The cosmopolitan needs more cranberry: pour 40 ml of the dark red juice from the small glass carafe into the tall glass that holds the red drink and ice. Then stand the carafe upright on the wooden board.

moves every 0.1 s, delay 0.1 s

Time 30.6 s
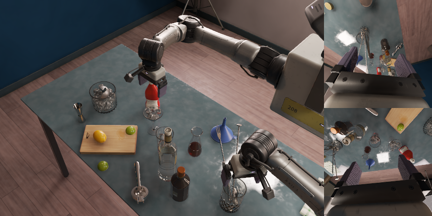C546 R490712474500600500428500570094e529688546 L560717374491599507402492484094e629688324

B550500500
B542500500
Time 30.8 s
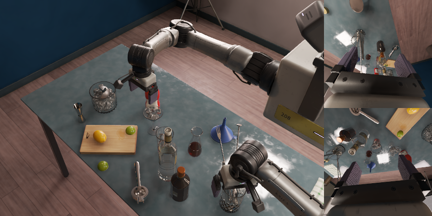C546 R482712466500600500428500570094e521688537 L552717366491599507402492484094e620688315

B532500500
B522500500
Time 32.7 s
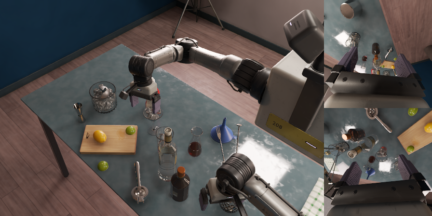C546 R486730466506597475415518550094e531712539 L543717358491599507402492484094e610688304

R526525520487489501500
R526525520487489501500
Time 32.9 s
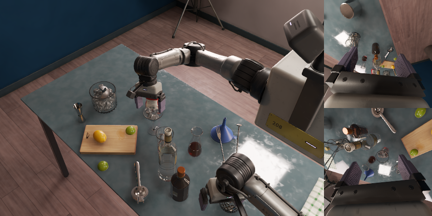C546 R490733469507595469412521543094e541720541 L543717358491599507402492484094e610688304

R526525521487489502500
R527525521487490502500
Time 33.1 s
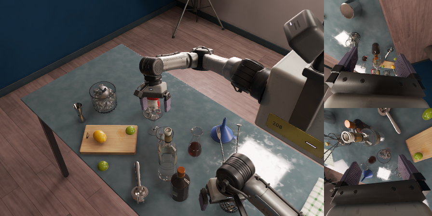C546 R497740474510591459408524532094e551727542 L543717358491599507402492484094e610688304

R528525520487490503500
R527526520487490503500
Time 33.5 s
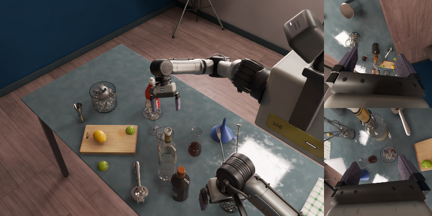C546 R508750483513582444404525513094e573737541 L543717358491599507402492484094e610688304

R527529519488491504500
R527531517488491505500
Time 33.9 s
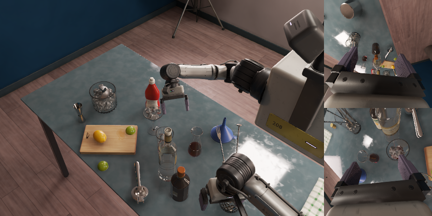C546 R518761490516573434402520499094e591743536 L543717358491599507402492484094e610688304

R526538514489493506500
R524540512490493506500
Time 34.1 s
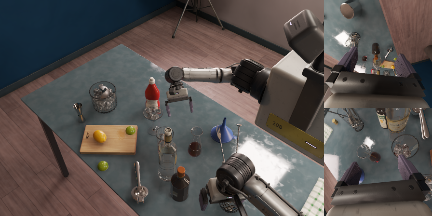C546 R525769494518567427402515490094e598745533 L543717358491599507402492484094e610688304

R521540509492493506500
R519539506495494506500
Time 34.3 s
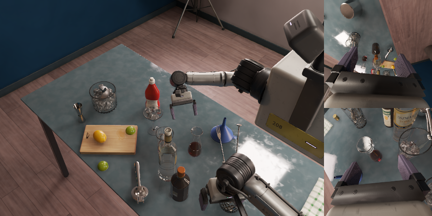C546 R530778496518562423402510484094e603747530 L544717358491599507402492484094e610688304

R515535503497495506500
R511529501499496505500
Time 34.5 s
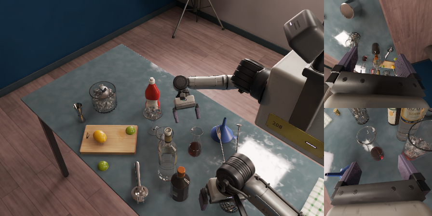C546 R534786498519559421402505480094e606749527 L543717358491599507402492484094e610688304

R506521499
R504514498
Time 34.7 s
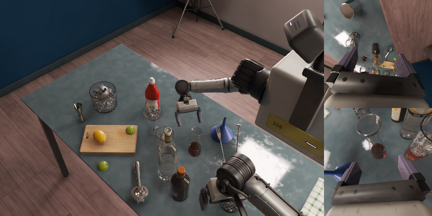C546 R536792498519558421403501477094e607750525 L544717358491599507402492484094e610688304

R502507498
hold
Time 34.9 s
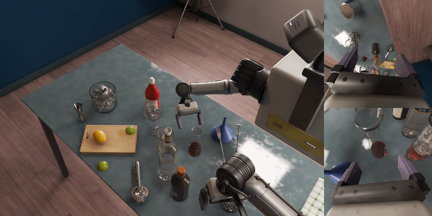C546 R537795497519559421403500476094e608751524 L543717358491599507402492484094e610688304

hold
hold
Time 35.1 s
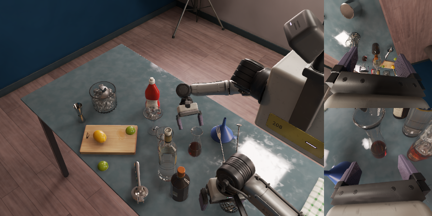C546 R537796497519559422403500476094e608751524 L543717358491599507402492484094e610688304

R501502497500500500494
R502504493499500500500
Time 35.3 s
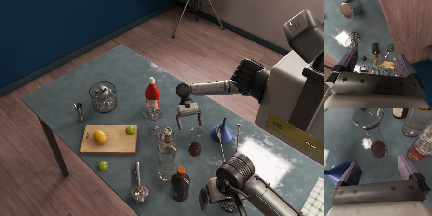C546 R537796497519559422403500476094e608751524 L543717358491599507402492484094e610688304

R503507488498500500500
R503508485497500499500
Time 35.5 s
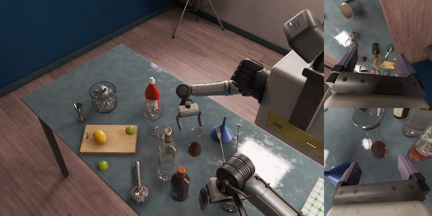C546 R538797496519559421403500476094e608751524 L543717358491599507402492484094e610688304

R504509480496500499500
R505510476494500498500
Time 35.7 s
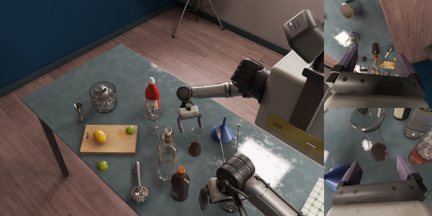C546 R538798493520557420403500476088e608752522 L543717358491599507402492484094e610688304

R506509475493500498500
R505507477493500498500
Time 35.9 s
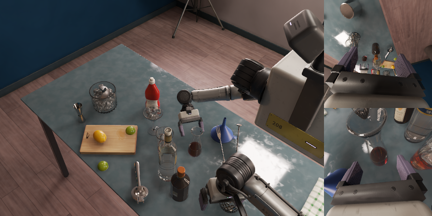C546 R539800488520554418403500476088e609754520 L543717358491599507402492484094e610688304

R504505481495501499500
R504504484
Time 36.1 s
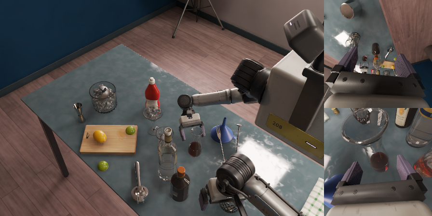C546 R540802483521549415403500476088e609756517 L543717358491599507402492484094e610688304

R503502489499500500500
R502501492
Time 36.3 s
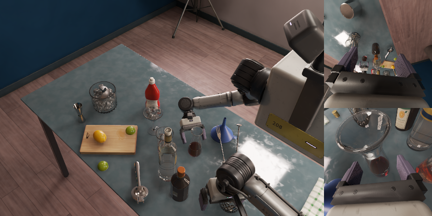C546 R541802481521547414403500477088e610757515 L543717358491599507402492484094e610688304

hold
hold
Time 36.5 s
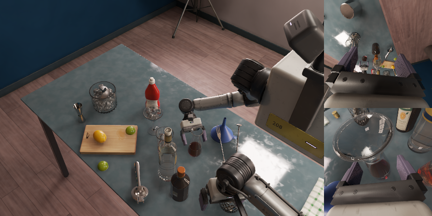C546 R542803478521547414403500476088e610758514 L543717358491599507402492484094e610688304

hold
hold
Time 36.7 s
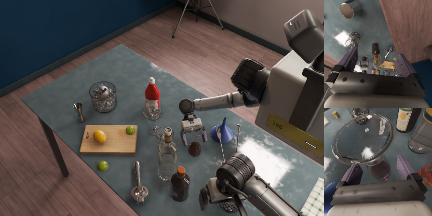C546 R542803478521547414403500476088e610758514 L543717358491599507402492484094e610688304

hold
R502501496
R503502493500500500460e503504493
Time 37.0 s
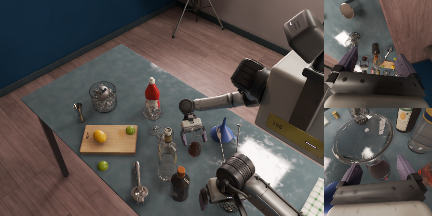C546 R542803478521547414403500476088e610758514 L543717358491599507402492484094e610688304

R503502492500500500460
R502501494500500500460
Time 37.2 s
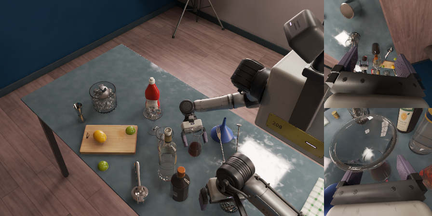C546 R543803476521547414403500476088e611758513 L543717358491599507402492484094e610688304

hold
R500500500500500500460
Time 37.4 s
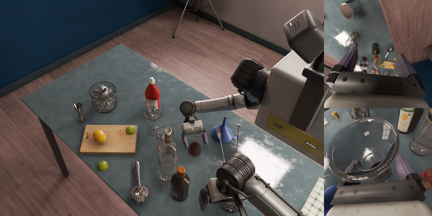C546 R543803475521547414403500476081e612759512 L543717358491599507402492484094e610688304

R500500500500500500460
R500500500500500500460
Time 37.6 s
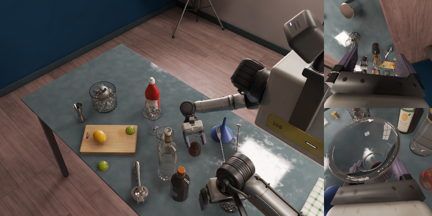C546 R543804475521547414403500476067e612759512 L543717358491599507402492484094e610688304

R500500500500500500490
R500500500500500500490
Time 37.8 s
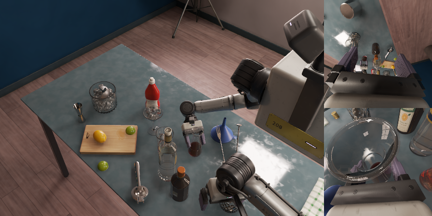C546 R543804475521547414403500476061e612759512 L543717358491599507402492484094e610688304

R500500500500500500490
hold
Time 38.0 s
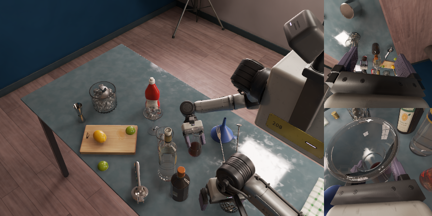C546 R543804475521547414403500476061e612759512 L543717358491599507402492484094e610688304

hold
hold
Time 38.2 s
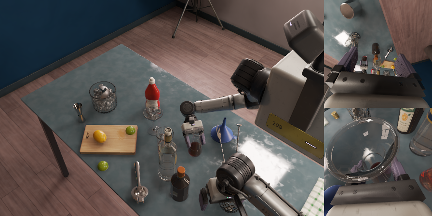C546 R543804475521547414403500476061e612759512 L543717358491599507402492484094e610688304

R500494500
R500486500500501500500
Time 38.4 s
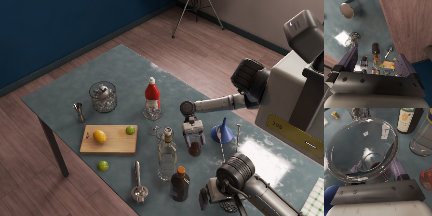C546 R543803475521547414403500476061e612759512 L543717358491599507402492484094e610689304

R499476500501503499500
R498470500502505498500
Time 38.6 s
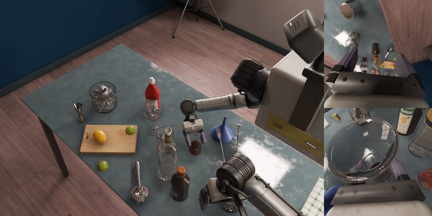C546 R543800475520547414403500477061e612758512 L543717358491599507402492484094e610689304

R496467500504508495500
R495468500505511493500
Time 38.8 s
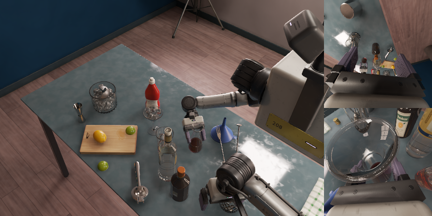C546 R543794475518549414402503481061e614757513 L543717358491599507402492484094e610688304

R495474500506513491500
R496482500506513491500
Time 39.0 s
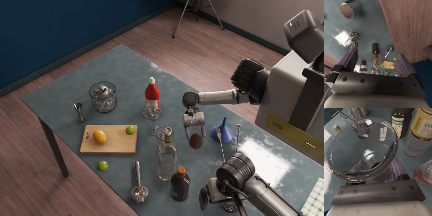C546 R541787475513552415401509490061e616755514 L543717358491599507402492484094e610688304

R496489500506513490500
R496492500505512489500
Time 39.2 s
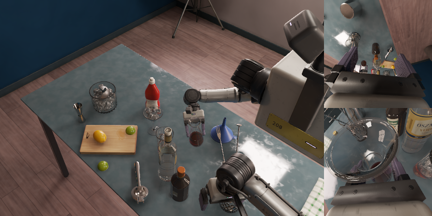C546 R541785475510554416401514498061e618754515 L543717358491599507402492484094e610688304

R496494500505512488500e502500498
R497495500505512488500
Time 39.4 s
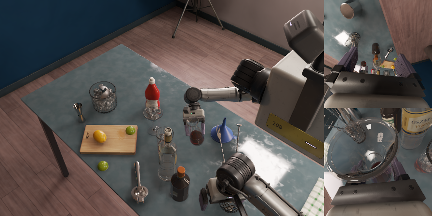C546 R540783475506557418403524509061e618753515 L543717358491599507402492484094e610689304

R497496500505511488500
R497497500504511487500
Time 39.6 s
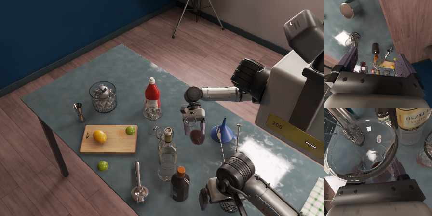C546 R539782475504560420407532518061e619753514 L543717357491599507402492484094e610688304

R496497501504511487500
R496497500503511487500
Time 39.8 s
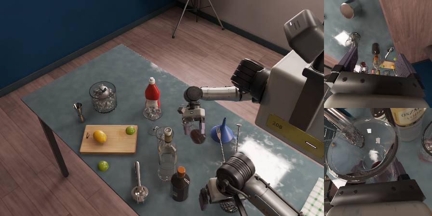C546 R539782475504562421412540527061e619753515 L543717358491599507402492484094e610688304

R496497500503511486500
R496497500503511486500
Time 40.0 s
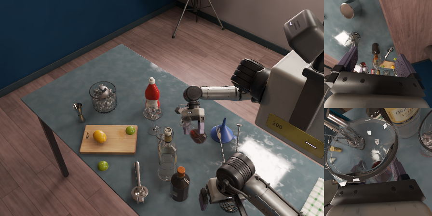C546 R538781475504563422418547534061e618753515 L544717358491599507402492484094e610688304

R496497500502510487500
R495498499501509488500
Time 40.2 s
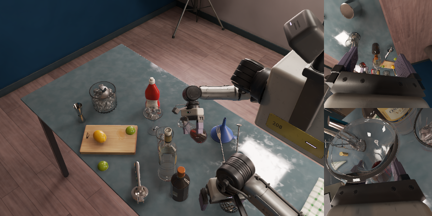C546 R537781475504564424426554541061e617753516 L543717358491599507402492484094e610688304

R495498499500508490500
R495499500500506492500
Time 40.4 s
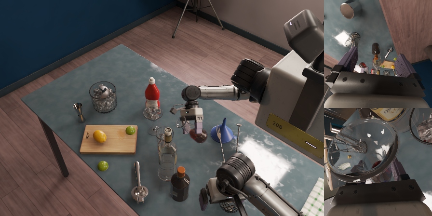C546 R536780475505564424434559546061e616753517 L544717358491599507402492484094e610688304

R496499500500505495500
R496499500500503497500
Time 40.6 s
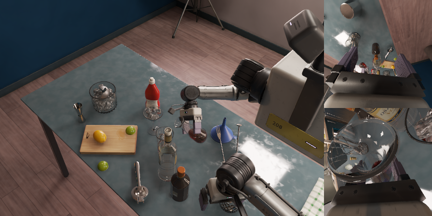C546 R535780475505564423439562549061e615754517 L543717358491599507402492484094e610688304

R497499500500502499500
hold
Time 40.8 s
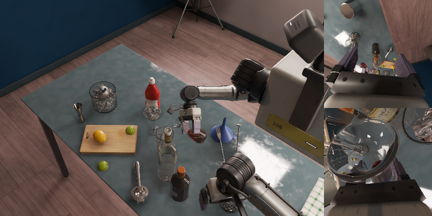C546 R534780475504564423441563550061e614754517 L544717358491599507402492484094e610688304

hold
hold
